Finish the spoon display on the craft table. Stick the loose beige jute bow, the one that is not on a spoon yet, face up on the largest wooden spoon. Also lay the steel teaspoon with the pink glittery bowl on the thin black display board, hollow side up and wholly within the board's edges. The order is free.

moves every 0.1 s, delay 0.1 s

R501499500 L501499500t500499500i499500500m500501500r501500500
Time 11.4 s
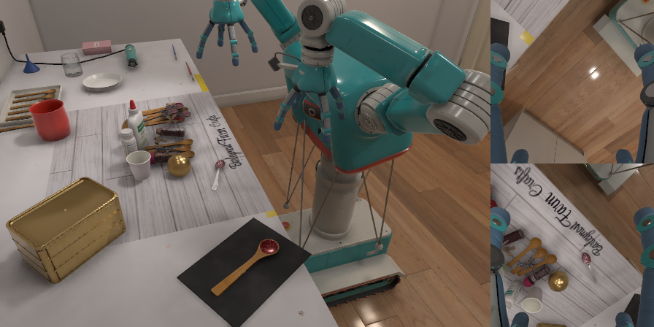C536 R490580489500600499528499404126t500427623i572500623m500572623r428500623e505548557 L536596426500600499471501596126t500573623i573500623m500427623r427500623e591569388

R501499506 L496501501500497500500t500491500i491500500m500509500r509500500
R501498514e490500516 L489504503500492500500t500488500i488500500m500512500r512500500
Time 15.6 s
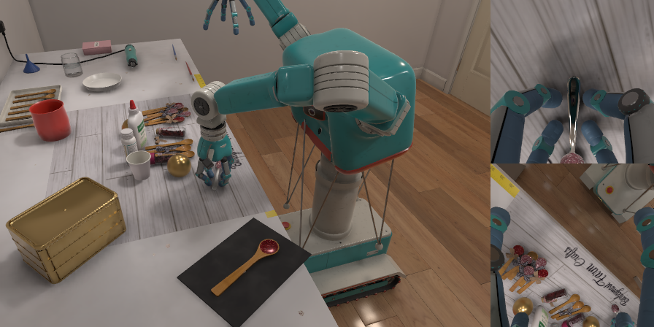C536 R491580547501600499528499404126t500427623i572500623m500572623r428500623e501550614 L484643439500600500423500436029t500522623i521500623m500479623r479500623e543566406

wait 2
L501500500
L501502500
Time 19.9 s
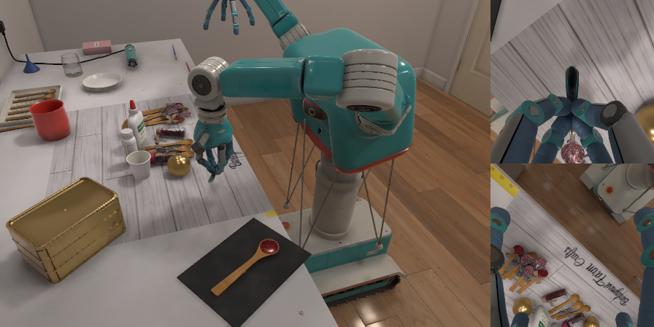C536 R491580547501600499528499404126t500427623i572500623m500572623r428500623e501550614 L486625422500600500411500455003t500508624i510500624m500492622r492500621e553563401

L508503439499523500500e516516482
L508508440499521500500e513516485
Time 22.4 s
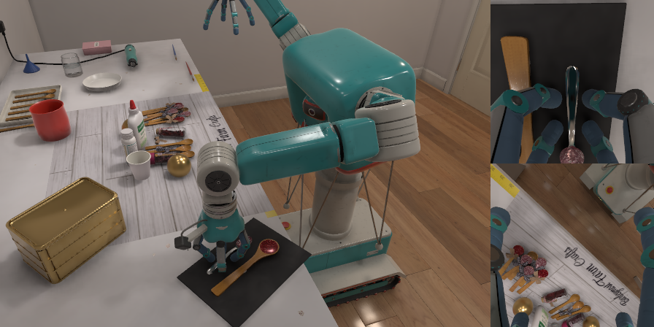C536 R491580547501600499528499404126t500427623i572500623m500572623r428500623e501550614 L490642376500600500400500498029t500521623i521500623m500479623r478500623e561579388

hold
hold
L501490500
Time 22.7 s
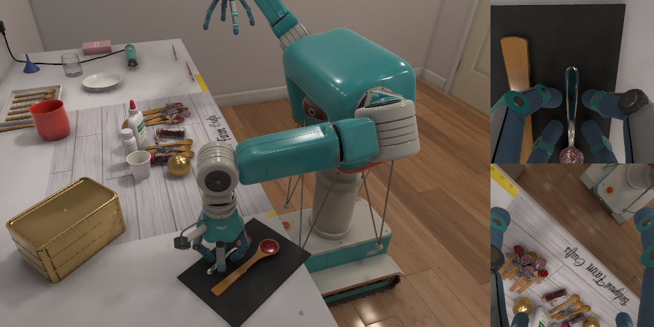C536 R491580547501600499528499404126t500427623i572500623m500572623r428500623e501550614 L490642376500600500400500498028t500521623i521500623m500479623r479500623e561579388

L500481502500501500500
L498472508499504501500
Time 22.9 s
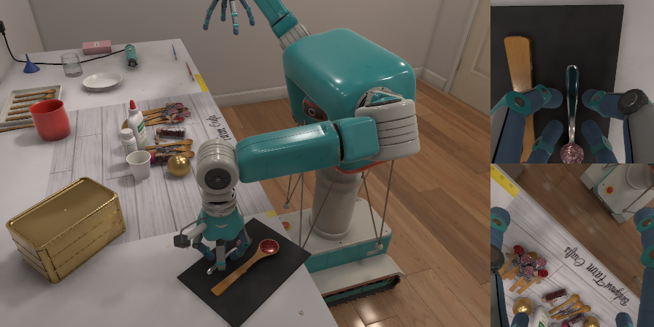C536 R490580546501600499528499404126t500427623i572500623m500572623r428500623e501550614 L490640376500600500400500498028t500521623i521500623m500479623r479500623e561579388

L494468517499508502500
L489465530497517504500e499484508
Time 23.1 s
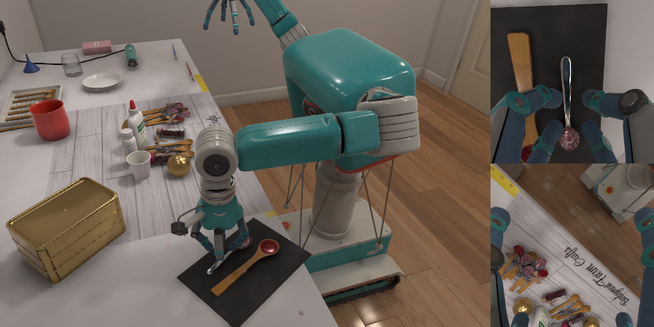C536 R491580546501600499528499404126t500427623i572500623m500572623r428500623e501550614 L490634378499600499400499502028t500521623i521500623m500479623r479500623e561577389

L485467542496525505500
L482476551495529506500
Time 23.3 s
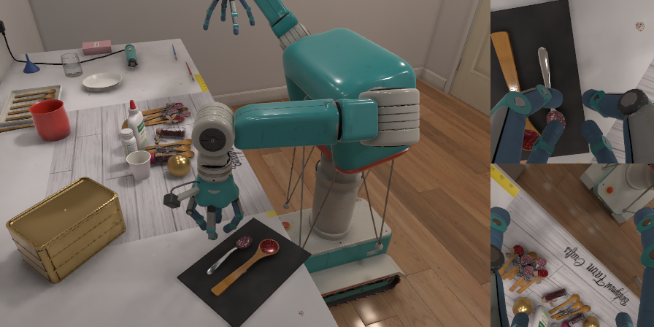C536 R491580546501600499528499404126t500427623i572500623m500572623r428500623e501550614 L487627385496600497401496517028t500521623i521500623m500479623r479500623e561574390

L480487556495531506500
L479493557495533507500
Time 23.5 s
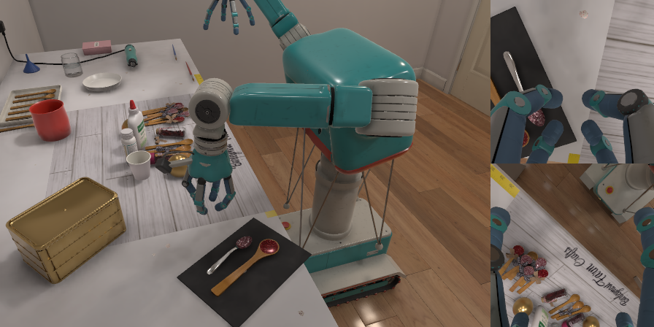C536 R491580547501600499528499404126t500427623i572500623m500572623r428500623e501550614 L483623396490599495408493538028t500521623i521500623m500479623r479500623e560571392

L479495556495534507500e487492511
L481496554495535507500e485493512
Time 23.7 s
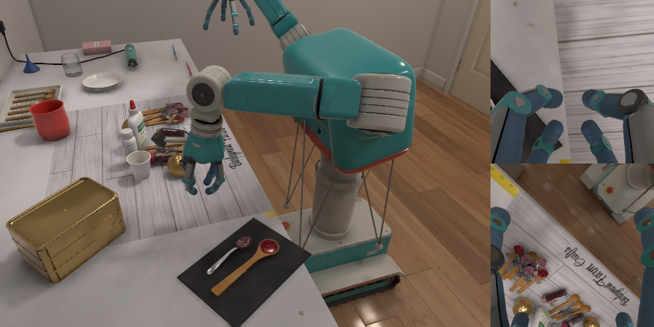C536 R490580547501600499528499404126t500427623i572500623m500572623r428500623e501550614 L478622409484599494421491560028t500521623i521500623m500479623r479500623e557570394

L481496553495535507500e483495512
L481497553495535507500e480498513
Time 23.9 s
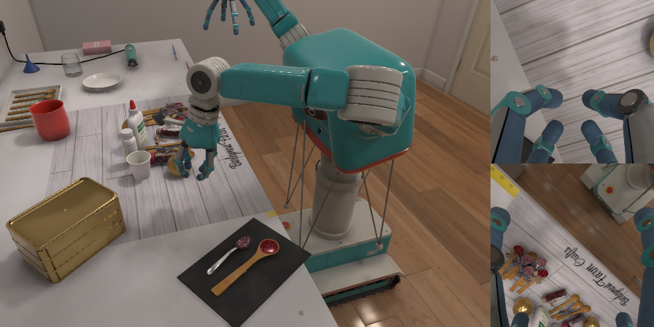C536 R491580547501600499528499404126t500427623i572500623m500572623r428500623e501550614 L474621418479598495435490575028t500521623i521500623m500479623r479500623e554568397

L480498554496534507500e479498515
L480499555496534508500
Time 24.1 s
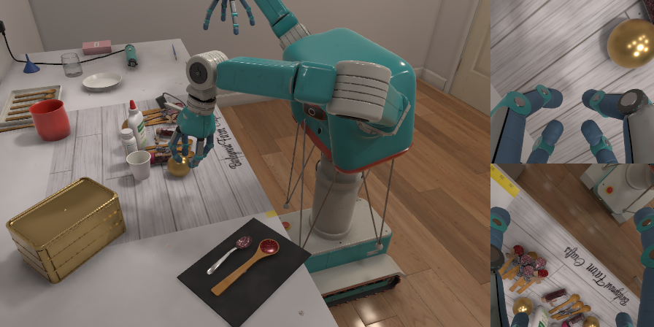C536 R491580547501600499528499404126t500427623i572500623m500572623r428500623e501550614 L469621432472596498463491593028t500521623i520500623m500479623r479500623e550567400

L479498557495533508500
L479498558495531507500
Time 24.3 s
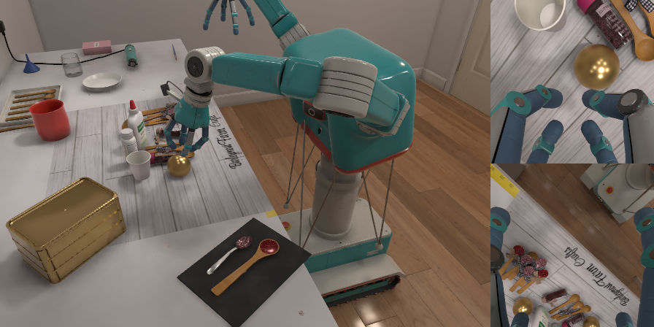C536 R490580547501600499528499404126t500427623i572500623m500572623r428500623e501550614 L464621444466594503488493599028t500521623i520500623m500479623r479500623e545567404

L479500557496528506500
L480503553497523505500e473503528
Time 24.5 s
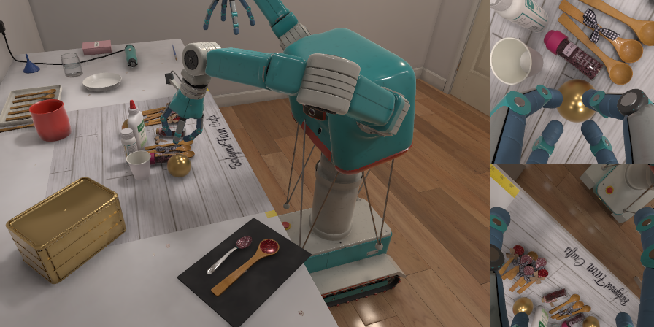C536 R491580547501600499528499404126t500427623i572500623m500572623r428500623e501550614 L460620457463593507511496599028t500521623i520500623m500479623r479500623e538568409

L482506548498516504500
L485512540499509502500
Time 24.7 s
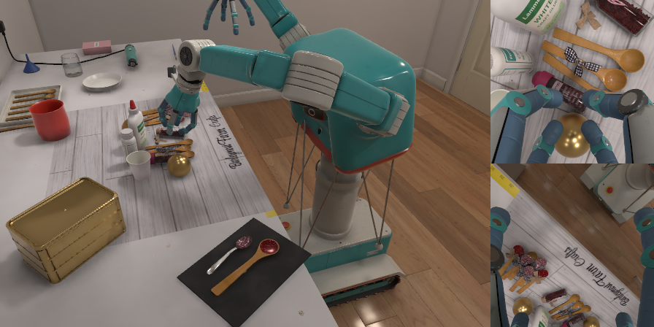C536 R490580546501600499528499404126t500427623i572500623m500572623r428500623e501550614 L455622468462592511527499596028t500521623i520500623m500479623r479500623e532569415

L489519531
L493518522
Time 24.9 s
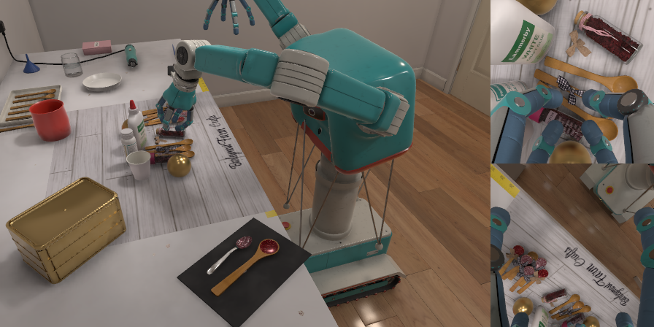C536 R491580547501600499528499404126t500427623i572500623m500572623r428500623e501550614 L452625476462592513532500595028t500521623i520500623m500479623r479500623e527570421

L496512514
L498505506
